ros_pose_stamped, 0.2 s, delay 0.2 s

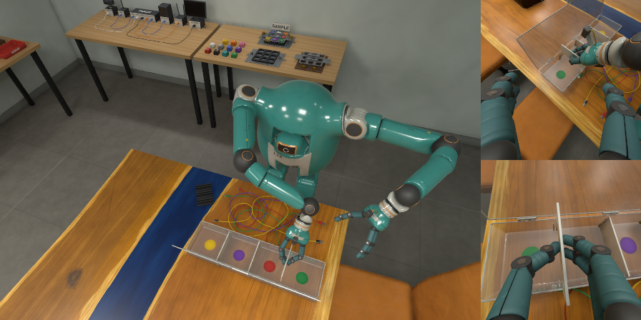R 552 125 863, 66 -12 -74, -7 -99 9, 0, tips 0 -7 145, 12 8 146, -12 7 146. L 467 309 1036, 46 -54 -70, -77 -64 -1, 126, tips 0 75 145, 12 -74 147, -12 -74 147. Base. Camera 1056 182 2017, -60 -28 -75, -37 93 -4
right_pose: {position: {x: 0.5525, y: 0.1252, z: 0.8628}, orientation: {x: 0.934, y: -0.018, z: 0.353, w: 0.057}}
right_gripper: {position: 0.0000}
right_thumb: {thumb_x: 0.0000, thumb_y: -0.0071, thumb_z: 0.1454}
right_index: {index_x: 0.0115, index_y: 0.0075, index_z: 0.1461}
right_middle: {middle_x: -0.0115, middle_y: 0.0072, middle_z: 0.1459}
left_pose: {position: {x: 0.4673, y: 0.3094, z: 1.0364}, orientation: {x: 0.835, y: -0.393, z: 0.350, w: 0.158}}
left_gripper: {position: 0.1261}
left_thumb: {thumb_x: 0.0000, thumb_y: 0.0751, thumb_z: 0.1454}
left_index: {index_x: 0.0115, index_y: -0.0741, index_z: 0.1465}
left_middle: {middle_x: -0.0115, middle_y: -0.0741, middle_z: 0.1465}
base: {forward: 0.0000, left: 0.0000, turn_left: 0.000}

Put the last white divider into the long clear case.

right_pose: {position: {x: 0.5578, y: 0.1271, z: 0.8569}, orientation: {x: 0.923, y: -0.010, z: 0.381, w: 0.061}}
right_thumb: {thumb_x: 0.0000, thumb_y: 0.0210, thumb_z: 0.1283}
right_index: {index_x: 0.0115, index_y: -0.0173, index_z: 0.1313}
right_middle: {middle_x: -0.0115, middle_y: -0.0152, middle_z: 0.1330}
base: {forward: 0.0000, left: 0.0001, turn_left: 0.000}
